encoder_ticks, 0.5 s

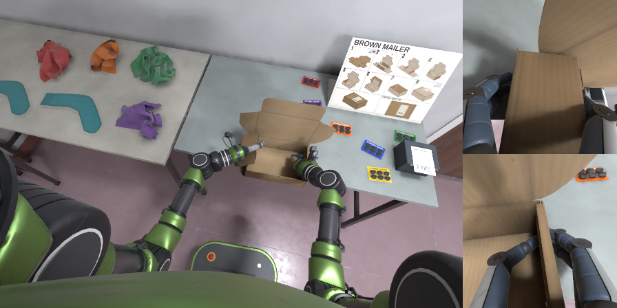R joints 8 -9 95 53 -54 48, 564 -213 806, 74 -9 -67, -9 -100 4, 3, tips 0 -8 143, 12 12 147, -12 13 144. L joints -10 -7 88 99 -50 44, 552 3 857, 70 -49 -53, -4 -76 65, 81, tips 0 46 145, 12 -49 146, -12 -55 147. Torso joints 656. Base. Camera 94 11 1642, 46 8 -89, 17 -99 0
2136,1941,3130,2646,1428,2595,3,0,-8,143,12,12,147,-12,13,144,1935,1967,3048,3172,1478,2551,81,0,46,145,12,-49,146,-12,-55,147,656,0,0,2048

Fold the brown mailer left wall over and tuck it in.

2137,1942,3121,2651,1425,2589,0,0,10,134,12,-15,133,-12,1,139,1968,1981,3013,3196,1381,2513,83,0,49,145,12,-51,146,-12,-56,147,655,0,0,2048
